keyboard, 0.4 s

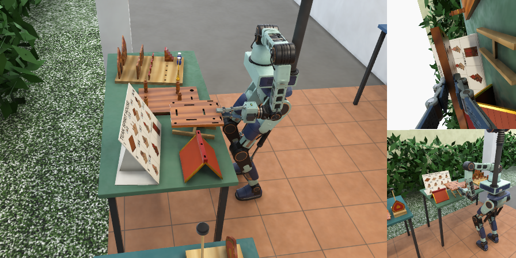R 171 1025 1394, -99 -3 -10, -3 100 1, 13. Base. Camera 1903, 2 63 78, 100 -4 0

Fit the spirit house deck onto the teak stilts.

> d1 r3 w1 q1 x13
